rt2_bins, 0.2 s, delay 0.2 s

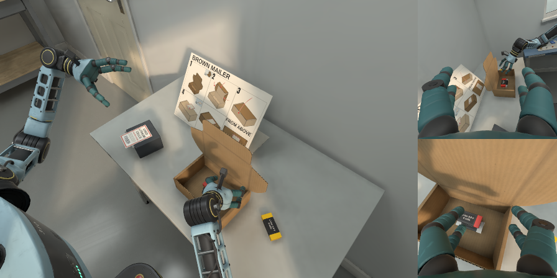R 547 -86 123, 66 23 -71, 33 -94 0, 79, tips 19 -46 131, 19 48 131, -19 48 131, -19 -48 131. L 473 315 382, 35 -92 -15, -90 -29 -33, 112, tips 19 66 131, 19 -66 131, -19 -66 131, -19 66 131. Base. Camera 259 -343 852, 42 47 -77, 71 -71 -5

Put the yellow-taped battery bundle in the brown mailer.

0 133 98 124 129 129 158 128 128 128 128 128 129 128 128 128 128 128 127 128 128 128 128 128 128 128 0 128 128 128 128 128 128 128 128 128 128 128 128 128 128 128
